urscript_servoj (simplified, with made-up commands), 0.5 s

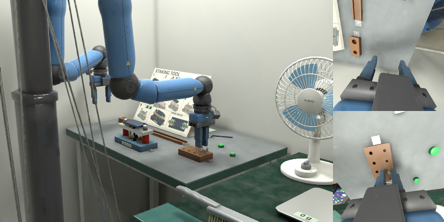R joints 8 -3 94 0 -91 -98, 411 -265 53, 0 0 -100, 100 -1 0, 21. L joints 24 -14 120 0 -106 -114, 324 321 142, 0 0 -100, -100 0 0, 63. Torso joints 808. Base. Camera -602 -1268 511, 62 75 -23, 77 -64 0
right: servoj([0.1467, -0.0565, 1.6438, -0.0003, -1.5898, -1.7116])
right: rq_move(199)
left: servoj([0.4109, -0.2380, 2.0937, 0.0025, -1.8573, -1.9840])
left: rq_move(84)
set_torso([0.808])
set_base([0.000, 0.000, 0.0000])

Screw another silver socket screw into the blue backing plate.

right: servoj([0.1464, -0.0547, 1.6310, -0.0003, -1.5792, -1.7197])
right: rq_move(255)
set_base([0.000, 0.000, 0.0001])
